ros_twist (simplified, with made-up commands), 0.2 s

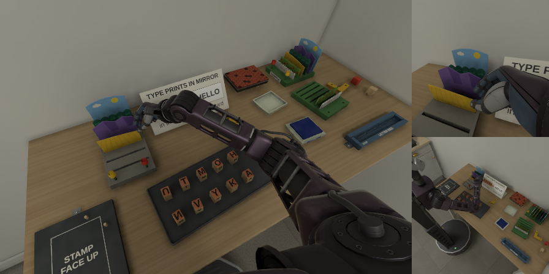R 568 22 85, -2 66 -75, 100 7 4, 13, tips 13 27 105, 20 52 106, 5 52 106, -9 34 55, -18 33 50. Base. Camera 121 -29 552, 57 -22 -79, -36 -93 0

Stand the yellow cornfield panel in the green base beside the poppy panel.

twist: {linear: {x: 0.002, y: 0.026, z: -0.036}, angular: {x: 0.00, y: -0.02, z: -0.02}}
gripper: {position: 0.013}
thumb: {thumb_x: 0.000, thumb_y: 0.000, thumb_z: 0.000}
index: {index_x: 0.000, index_y: 0.000, index_z: 0.000}
middle: {middle_x: 0.000, middle_y: 0.000, middle_z: 0.000}
ring: {ring_x: 0.000, ring_y: 0.000, ring_z: 0.000}
little: {little_x: 0.000, little_y: 0.000, little_z: 0.000}
cmd_vel: {linear: {x: 0.000, y: 0.000}, angular: {z: 0.00}}
